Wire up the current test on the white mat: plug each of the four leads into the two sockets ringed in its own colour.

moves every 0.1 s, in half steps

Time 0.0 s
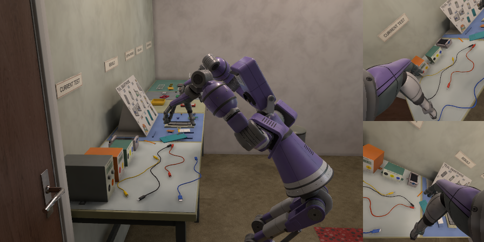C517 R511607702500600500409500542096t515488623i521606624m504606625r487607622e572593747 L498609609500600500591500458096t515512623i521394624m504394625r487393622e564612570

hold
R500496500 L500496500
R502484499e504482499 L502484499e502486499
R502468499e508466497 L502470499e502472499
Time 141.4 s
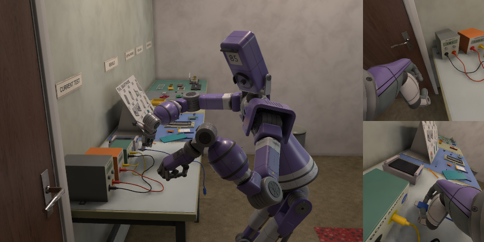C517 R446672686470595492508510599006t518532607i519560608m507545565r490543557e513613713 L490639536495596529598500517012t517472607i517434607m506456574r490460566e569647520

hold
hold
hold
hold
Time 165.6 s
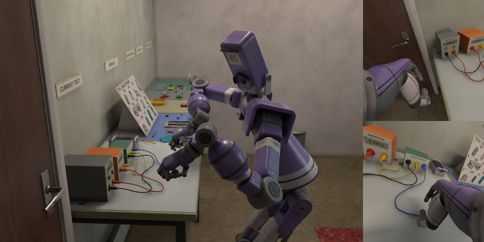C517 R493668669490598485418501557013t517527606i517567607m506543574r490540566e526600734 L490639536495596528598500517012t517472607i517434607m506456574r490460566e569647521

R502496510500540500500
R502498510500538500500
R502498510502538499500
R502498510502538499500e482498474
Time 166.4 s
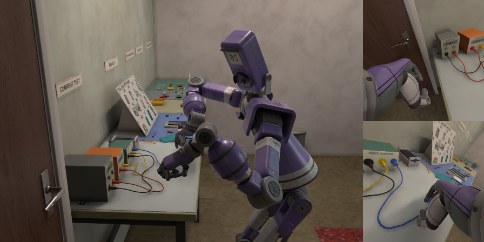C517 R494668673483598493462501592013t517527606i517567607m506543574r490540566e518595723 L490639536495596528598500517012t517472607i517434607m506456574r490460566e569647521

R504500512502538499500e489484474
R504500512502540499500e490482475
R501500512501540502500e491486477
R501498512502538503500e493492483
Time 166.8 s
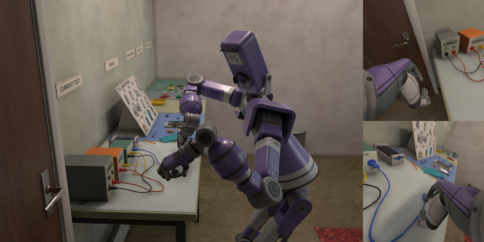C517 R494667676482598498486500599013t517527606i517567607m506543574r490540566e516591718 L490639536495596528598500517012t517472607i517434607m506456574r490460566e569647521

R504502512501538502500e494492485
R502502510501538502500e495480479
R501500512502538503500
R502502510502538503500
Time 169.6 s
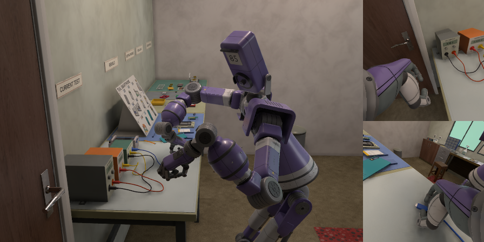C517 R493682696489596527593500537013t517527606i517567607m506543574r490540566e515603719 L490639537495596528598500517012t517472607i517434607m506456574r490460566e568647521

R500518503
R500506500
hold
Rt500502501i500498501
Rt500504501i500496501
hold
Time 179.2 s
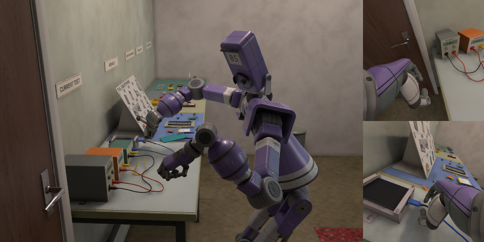C517 R445673721465594503509501600009t517530607i518565608m507544574r490540566e520599726 L490639536495596529598500517012t517472607i517434607m506456574r490460566e569647521

hold
R500502500t500505500i500495500
R500504500
Ri500495500
R498500501i500495500
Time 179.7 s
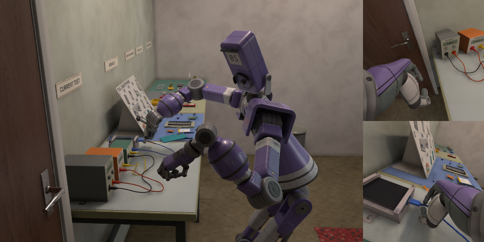C517 R445673721465594503509501600002t517534607i518560608m507544574r490540566e520599726 L490639536495596529598500517012t517472607i517434607m506456574r490460566e569647521

Rt500501500i500495500
R497500500t500501500i501495500
R494498499t500502500i501494500
R489496498t500503500i501494499
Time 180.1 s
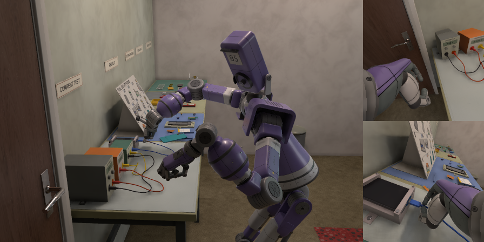C517 R444673721465594503509501600000t517536607i519555609m507544574r490540566e520599726 L490639537495596528598500517012t517472607i517434607m506456574r490460566e569647521

R486496498t500503500i500494499
R487498499t501502498i501496497
R483498500t501504498i501495497m500500499r500500499
R479498498i501494497m500500498r500500498
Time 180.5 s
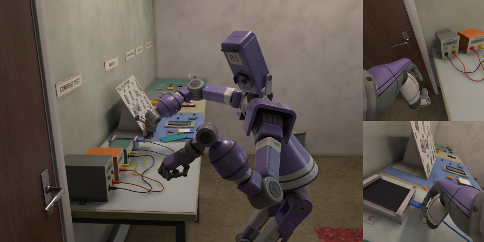C517 R443673721466594503509500600000t517537606i519552608m507544574r490540566e519600725 L491639537495596529598500517012t517472607i517434607m506456574r490460566e569647521

R479498498t501504498
Ri501494497m500500498r500500498
Rt502505497i502493496
hold
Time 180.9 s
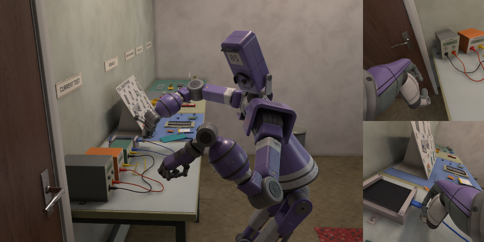C517 R442673721466594503510500600000t517537606i519553608m507544571r490540563e518600724 L491639536495596528598500517012t517472607i517434607m506456574r490460566e569647521

Rt501506497i501492496m500500499r500500499
Rt501507497i500491495m500500498r500501498
R487498495
R498500497t502503498i501496497m499500500r500500501
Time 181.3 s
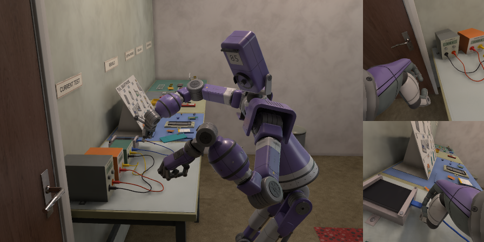C517 R442673721466594503510500600000t516538606i519553608m507544569r490541562e518600724 L491639537495596528598500517012t517472607i517434607m506456574r490460566e568647521

R505500497t501496500i499505499m499500502r500499503
R509500496t501491501i499512499m500499504r500499504
R510498498t500490502i498512499
R513486501i499509500m500500502
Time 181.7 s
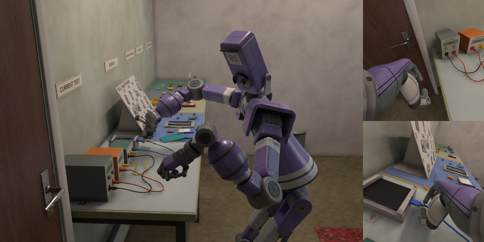C517 R443672720465594502509501600008t517530607i518563607m506543573r490540565e519599725 L490639536495596529598500517012t517472607i517434607m506456574r490460566e569647521

R511474502t500498499i500503500m500501501
R510470500
R509474499i500499500
R506482498
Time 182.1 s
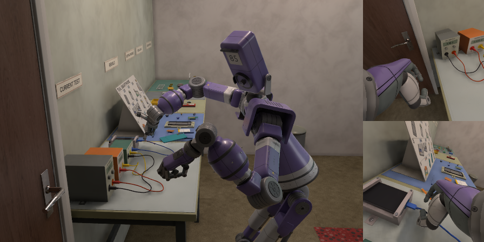C517 R446667721465594503509501600011t517529606i518566607m506544574r490540566e521596728 L490639536495596529598500517012t517472607i517434607m506456574r490460566e569647521

hold
hold
hold
R510492500t499494501i499506500
R522482499t499488501i499511500
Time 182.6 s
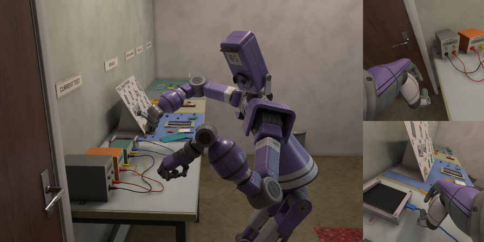C517 R447666720466594503509501600013t517527606i517567607m506544574r490540566e522595728 L490639536495596529598500517012t517472607i517434607m506456574r490460566e569647521

R538468498t497486506i498515506e522474521
R551458496t498487509i498511508e532466529
R564446494i499508507
R571444494t499496503
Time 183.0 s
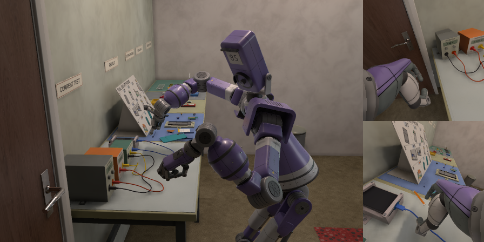C517 R457657720465594503509500600038t515511615i515583615m506544574r490540566e529589735 L490639536495596529598500517012t517472607i517434607m506456574r490460566e569647521

R573440493
R574440494t500499500
R567444494
R555454495
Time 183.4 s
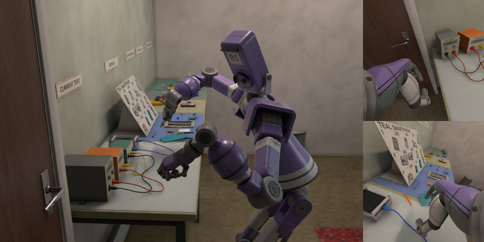C517 R472645718465594503509501600040t515509615i515585616m506544574r490540566e539585742 L490639536495596529598500517012t517472607i517434607m506456574r490460566e569647521

R541466496
R528478498
R514490500
hold
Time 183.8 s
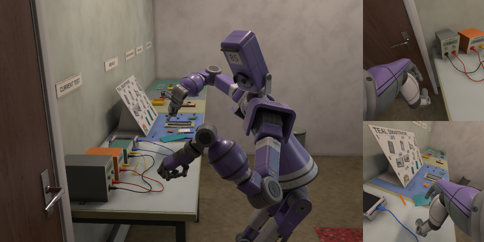C517 R479639718465594503509501600040t515509615i515585616m506544574r490540566e543583745 L490639536495596529598500517012t517472607i517434607m506456574r490460566e569647521

hold
hold
L494504512500496500500t500499499
L485508528500490500500t501494497i501505498m500500499r500500499
L476514549501482502500t500498500i500502500m500501500r500501500
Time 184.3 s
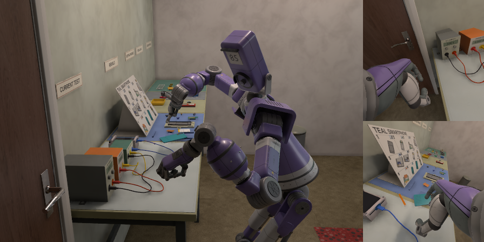C517 R479639718465594503509501600040t515509615i515585616m506544574r490540566e543583745 L489640538494596528598500519011t517471606i517434607m506456574r490460566e568647521

L468518566501474502500t500496499i500504499m500500499r500500499
L460522582501470502500t501490496i502509496m500500497r500500498
L455522588500466503500t500501500i500501500m500500501r500500501
L453522589500466503500t500504502i500497502m500500502
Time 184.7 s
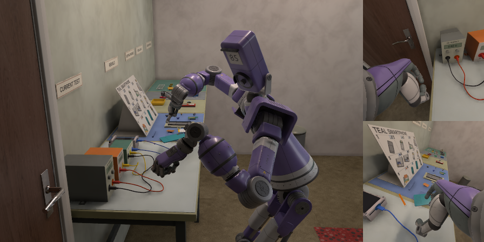C517 R479640718466594503509500600040t515509615i515585616m506544574r490540566e543583745 L481644555487596526591501541000t518463603i519442605m506457572r490460565e559648525

L452522592501466502500i499495503e419510548
L452522595501466502500e414506556
L454520594501464502500e415508570
R500498500 L452518592501466502500
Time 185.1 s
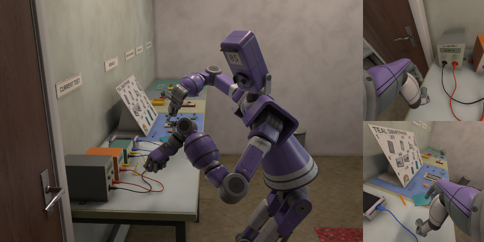C517 R479639718466594503509500600040t515509615i515585616m506544574r490540566e543583745 L470649574480595522578502563007t518469606i518437608m506457574r490460566e542650536

L452518595500466503500e418496582
Re500494497 L453518597500466503500e419452552
L454518594501466502500e421414534
L455522588501466502500e425406546
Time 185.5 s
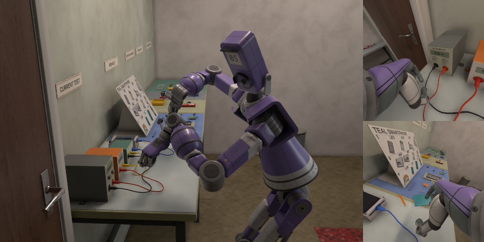C517 R479639718465594503509500600040t515509615i515585616m506544574r490540566e543582744 L460652594473595516560503580007t518469606i518437608m506457574r490460566e524641550

L453526589501464502500e430420571
L454528591501464502500e441444593
L454528594501466502500e450464613
L454532591501466502500e464474626
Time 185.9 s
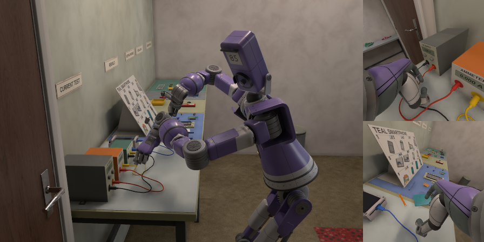C517 R479640718466594503509500600040t515509615i515585616m506544574r490540566e543583744 L449658613469595509537503593007t518469606i518437608m506457574r490460566e511628569

L455532588502466503500e479476633
L457530582501468504500e492480635
L464530574501472502500e503480633
L475524552500480500500e511476605
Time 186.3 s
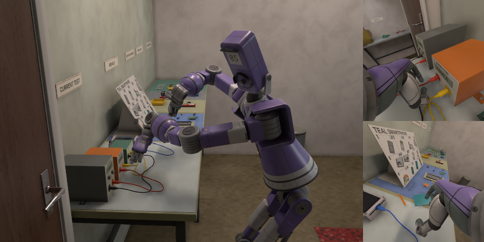C517 R479639718466594503509500600040t515509615i515585616m506544574r490540566e543583744 L441664628466594502517504599007t518469606i518437608m506457574r490460566e509623598

L484514533501488502500e512478572
L492508516501494502500e508486539
hold
hold
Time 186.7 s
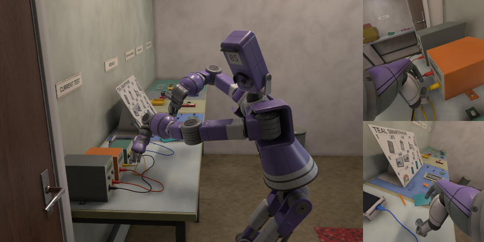C517 R479640718466594503509501600040t515509615i515585616m506544574r490540566e543582744 L438666634466594499508504600007t518469606i518437608m506457574r490460566e510620608

hold
L498512501
L497524500
L497530500
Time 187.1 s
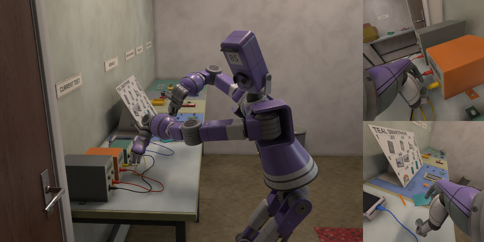C517 R479639718465594503509501600040t515509615i515585616m506544574r490540566e543582744 L438668634466594500508503600007t518469606i518437608m506457574r490460566e511621608

L498526501e502502506
L500516500
hold
hold
